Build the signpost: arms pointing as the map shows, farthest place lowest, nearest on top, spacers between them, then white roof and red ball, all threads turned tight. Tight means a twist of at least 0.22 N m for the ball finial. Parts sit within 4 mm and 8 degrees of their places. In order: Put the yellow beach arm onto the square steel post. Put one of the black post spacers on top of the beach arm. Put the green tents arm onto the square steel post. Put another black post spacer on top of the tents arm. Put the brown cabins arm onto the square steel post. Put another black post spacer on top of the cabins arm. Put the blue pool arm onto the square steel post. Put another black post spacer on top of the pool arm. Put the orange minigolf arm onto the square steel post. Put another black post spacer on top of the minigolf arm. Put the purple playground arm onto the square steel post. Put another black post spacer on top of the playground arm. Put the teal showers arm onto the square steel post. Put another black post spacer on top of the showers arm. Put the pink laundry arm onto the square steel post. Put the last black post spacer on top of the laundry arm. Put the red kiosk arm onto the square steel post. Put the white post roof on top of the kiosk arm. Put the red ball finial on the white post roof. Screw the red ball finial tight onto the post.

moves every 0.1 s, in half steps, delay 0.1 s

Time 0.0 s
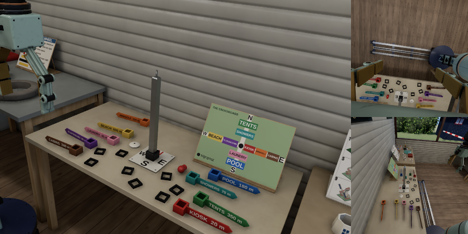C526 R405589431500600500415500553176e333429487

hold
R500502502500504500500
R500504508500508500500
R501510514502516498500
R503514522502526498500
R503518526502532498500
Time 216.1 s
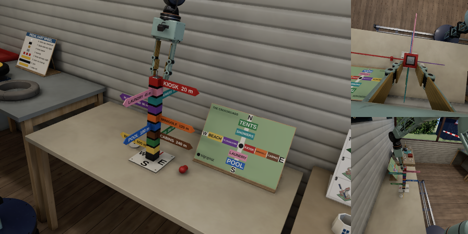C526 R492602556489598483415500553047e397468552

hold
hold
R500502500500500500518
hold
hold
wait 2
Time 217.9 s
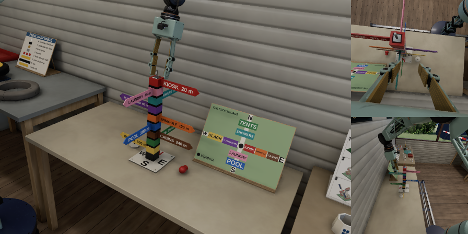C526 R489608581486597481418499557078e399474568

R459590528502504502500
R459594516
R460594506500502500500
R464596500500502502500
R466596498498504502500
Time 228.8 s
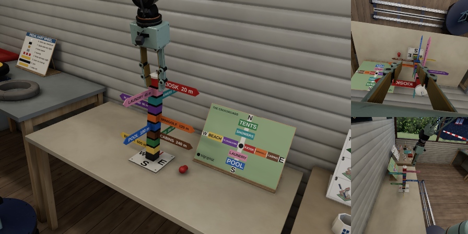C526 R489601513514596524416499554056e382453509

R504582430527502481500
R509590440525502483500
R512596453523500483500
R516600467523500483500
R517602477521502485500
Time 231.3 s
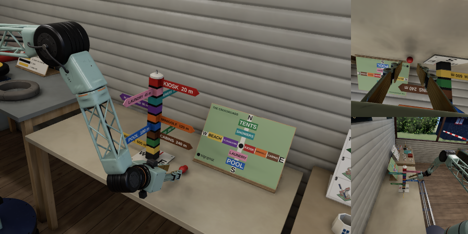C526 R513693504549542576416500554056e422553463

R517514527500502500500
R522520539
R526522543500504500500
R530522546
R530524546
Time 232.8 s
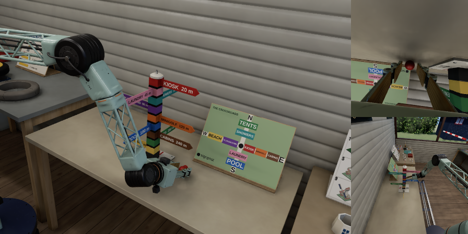C526 R525704524550542575417500556055e429564479

hold
hold
hold
hold
hold
R494488492498498502500
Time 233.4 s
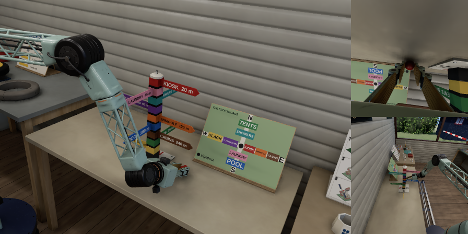C526 R525704524550542575417500556033e429564479

R487474481494496504500
R476450467488490505500
R468430460482484509500
R462412462473478511500
R462402468469476512500
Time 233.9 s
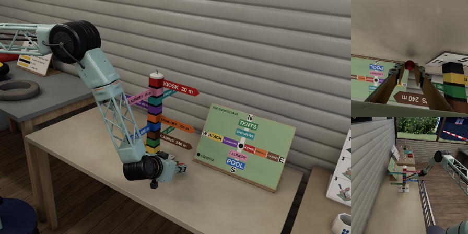C526 R519692517544551574413502550033e425543476

R465396476467476510500
R469394482468476508500
R470392490468476506500
R474392497468476504500
R478392501470478504500
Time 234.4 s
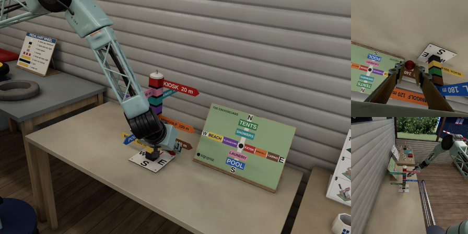C526 R511664512528573563405510531033e416507484

R480390503472480505500
R480388507476482503500
R480388509476482503500
R479390511476482503500
R481392517478484503500
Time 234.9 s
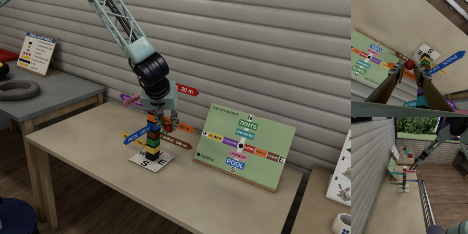C526 R505635513519586547402515512033e404480497

R481394523478484505500
R481394529476482505500
R480396537474482505500
R478398543474482505500
R477402551472480505500
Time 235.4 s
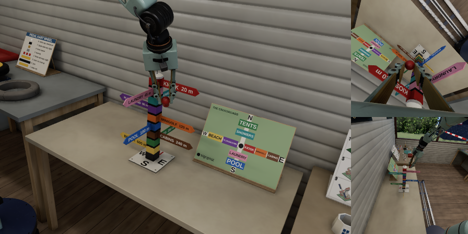C526 R499606520512595530401514494033e390460514

R479408557468480504500
R479414561466480504500
R479422565466478502500
R479432567468478500500
R479442567468480500500
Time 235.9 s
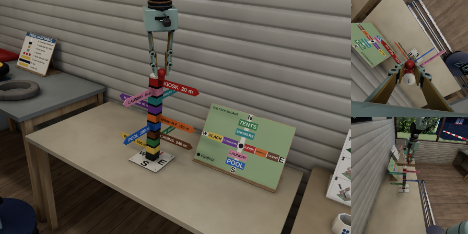C526 R493584535507600503404508472033e379448534

R481456565468480498500
R483474561468480496500
R485496549474484497500
R490514538480488497500
R495526520490492497500
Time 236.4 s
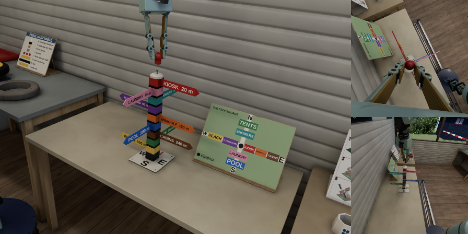C526 R488576551512597478410501456033e373445551

R498524508496496500500
R500512500
hold
hold
R498498500500500498500
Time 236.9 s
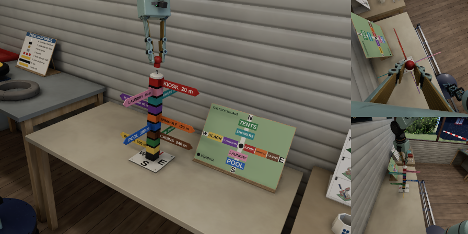C526 R488580552512596475412499453033e374446552

hold
hold
R502506500
R502512500
R502514500
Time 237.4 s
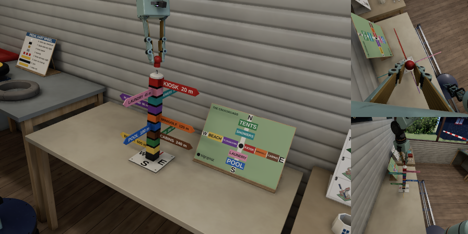C526 R488581552513596475412500453033e374446552

R500512500
R500512500
R500512500
hold
hold
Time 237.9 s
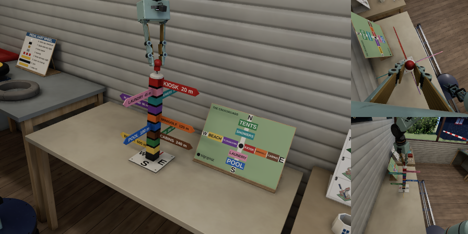C526 R488584552513596475412500453033e375447552

hold
R500504500
R500508500
R500508500
R500506500
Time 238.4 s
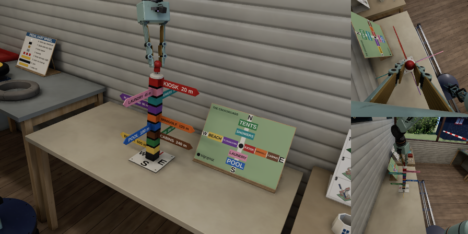C526 R488586552513596475412500453033e376447552

R500504500
hold
hold
R500500500500500500523
hold
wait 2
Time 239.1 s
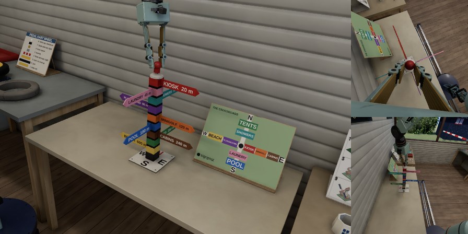C526 R488586552513596475412500453041e376448553

hold
hold
hold
R500498500504500502500
R502496498508500504500
R502494496514500507500
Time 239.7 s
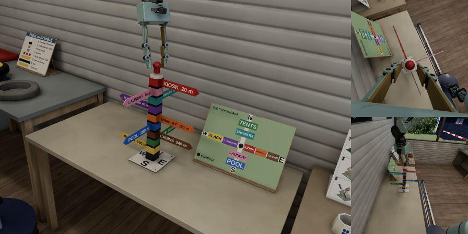C526 R488586553512596477411500453056e376448551

R502494496518500509500
R502496494520500509500
R504500492520500509500
R502504494517500511500
R502504494518500509500
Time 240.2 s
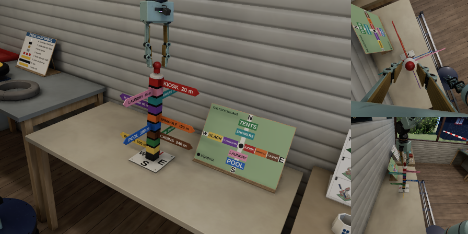C526 R488585551504600491412500453056e380450544

R502504496514500507500
R500504496510500505500
R500504500
hold
R500498500
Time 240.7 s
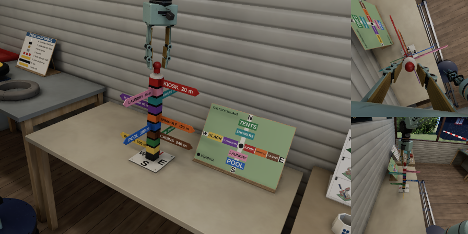C526 R489586550500600500412500453056e382452541

hold
R500500500500500500465
hold
hold
hold
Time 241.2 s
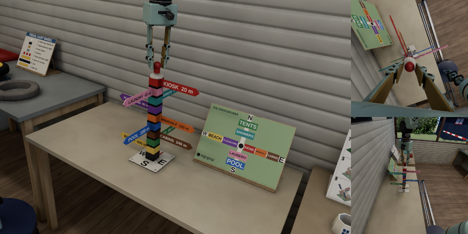C526 R489586550500600500412500453034e382452541

hold
hold
R502500500500504500500
R500500500500522500500
R500500500500546500500
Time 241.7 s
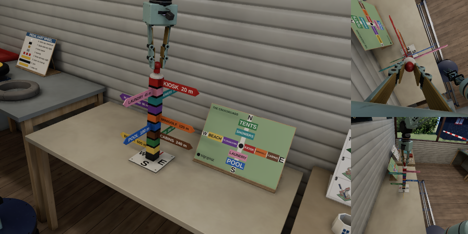C526 R489586550500600500409500460033e382452541

R500500500500564500500
R500500500500574500500
R500500500500578500500
R500500500500580500500
R500500500500580500500
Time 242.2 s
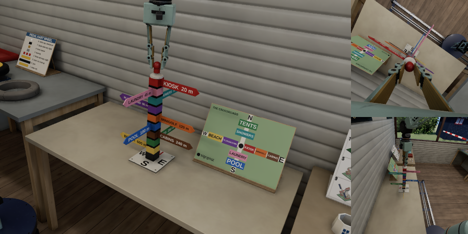C526 R489586550500600500404500527033e382452541

R500500500500578500500
R500500500500578500500
R500500500500580500500
R500500500500580500500
R500500500500580500500
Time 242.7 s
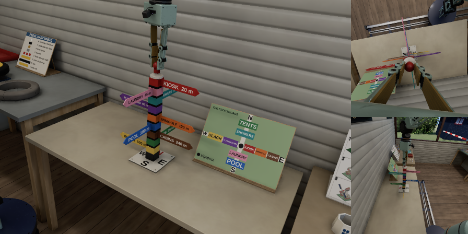C526 R489586550500600500448500586033e382451541

R500502500500578502500
R500502500500578500500
R500502500500580500500
R500502500500580500500
R500502500500578500500
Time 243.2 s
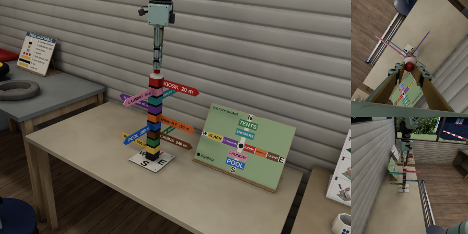C526 R489586550500600500521500598033e382452541

R500502500500578500500
R500502502500578500500
R500502502500580500500
R500502502500580500500
R500502502500578500500
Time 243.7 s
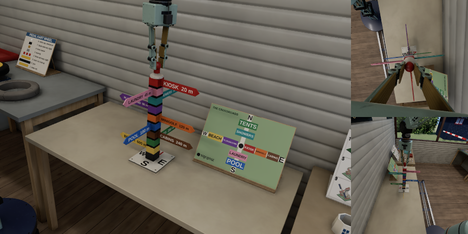C526 R489586550500600500582500557033e382452541

R500502502500578500500
R500502502502578500500
R500502502502578500500
R500502502500578500500
R500502502500580500500
